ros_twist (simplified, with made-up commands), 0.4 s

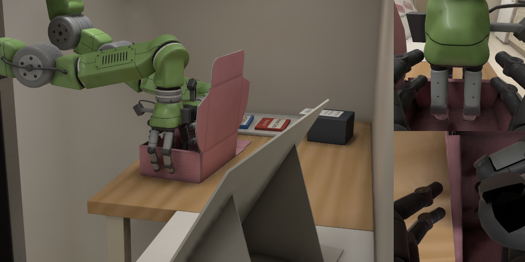R 549 -111 38, 0 0 -100, 6 100 0, 38, tips 19 -27 146, 18 27 146, -18 27 146, -18 -27 146. L 547 -89 110, -5 -99 -13, -100 5 0, 85, tips 19 50 146, 18 -50 147, -18 -51 147, -18 50 146. Base. Camera 1074 -1336 464, -34 91 -25, 94 35 0

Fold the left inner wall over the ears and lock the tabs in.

right_twist: {linear: {x: 0.002, y: 0.031, z: -0.019}, angular: {x: 0.00, y: 0.00, z: 0.00}}
right_gripper: {position: 0.050}
right_thumb: {thumb_x: 0.000, thumb_y: -0.013, thumb_z: 0.000}
right_index: {index_x: 0.000, index_y: 0.012, index_z: 0.000}
right_middle: {middle_x: 0.000, middle_y: 0.014, middle_z: 0.000}
right_ring: {ring_x: 0.000, ring_y: -0.014, ring_z: 0.000}
left_twist: {linear: {x: 0.017, y: 0.206, z: 0.037}, angular: {x: 0.26, y: -0.34, z: -0.15}}
left_gripper: {position: 0.059}
left_thumb: {thumb_x: 0.000, thumb_y: -0.032, thumb_z: 0.000}
left_index: {index_x: 0.000, index_y: 0.038, index_z: 0.000}
left_middle: {middle_x: 0.000, middle_y: 0.037, middle_z: -0.001}
left_ring: {ring_x: 0.000, ring_y: -0.036, ring_z: 0.000}
cmd_vel: {linear: {x: 0.000, y: 0.000}, angular: {z: 0.000}}
